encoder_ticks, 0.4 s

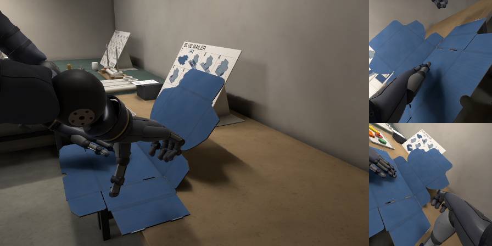R joints -50 66 32 110 98 -35 -41, 402 -431 902, 17 10 -98, 85 49 19, 96, tips 17 -31 114, 23 80 105, 5 84 111, -14 79 106, -32 69 91. L joints 38 1 -98 99 -7 -83 82, 342 -157 791, 13 -5 -99, -92 37 -14, 27, tips 56 -104 75, 27 -144 97, 4 -148 108, -17 -145 98, -39 -121 88. Torso joints 743. Base. Camera 248 -892 1170, 43 84 -34, 89 -45 1
1480,2798,2413,3305,3168,1649,1578,96,17,-31,114,23,80,105,5,84,111,-14,79,106,-32,69,91,2481,2063,929,3171,1964,1103,2978,27,56,-104,75,27,-144,97,4,-148,108,-17,-145,98,-39,-121,88,743,0,0,2048

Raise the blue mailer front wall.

1472,2507,2514,3422,3122,1465,1434,96,17,-31,113,23,81,105,5,84,111,-14,78,106,-31,69,92,2593,2103,953,3209,2138,1233,2806,30,56,-104,75,27,-145,96,4,-152,103,-17,-145,98,-40,-123,85,743,0,0,2048
